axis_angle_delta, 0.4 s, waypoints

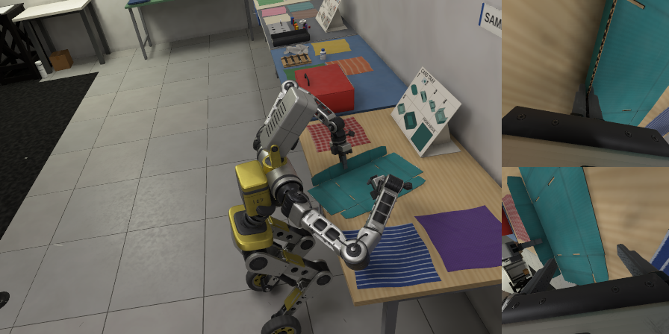R 393 -203 889, 6 61 -79, 10 -79 -61, 110. L 386 94 836, 6 -29 -96, 20 -94 29, 2. Base. Camera -216 -1299 2006, 9 80 -59, 96 -23 -15

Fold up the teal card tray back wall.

right position: 4.0 7.9 0.9; rotation: -0.93 0.11 0.36 26.9
left position: 0.0 0.0 -0.1; gripper: 0.0
base: 0.0 0.0 0.0
